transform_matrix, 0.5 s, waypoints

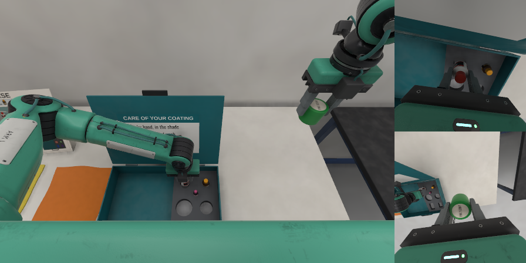R 421 -275 464, 0 0 -100, 0 -100 0, 47. L 395 47 99, 0 1 -100, 0 -100 -1, 37. Base. Head 0 54. Camera 128 -3 790, 58 0 -82, 0 -100 0
right matrix: 1.000 -0.002 0.003 0.421 -0.002 -1.000 0.003 -0.275 0.003 -0.003 -1.000 0.464; gripper: 0.047
left matrix: 1.000 -0.002 -0.003 0.395 -0.002 -1.000 0.006 0.047 -0.003 -0.006 -1.000 0.099; gripper: 0.037
base: 0.000 0.000 0.000
head: -0.002 0.951

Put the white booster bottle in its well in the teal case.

right matrix: 1.000 -0.001 0.003 0.421 -0.001 -1.000 0.002 -0.275 0.003 -0.002 -1.000 0.464; gripper: 0.039
left matrix: 1.000 -0.002 0.000 0.396 -0.002 -1.000 0.001 0.048 0.000 -0.001 -1.000 0.093; gripper: 0.029
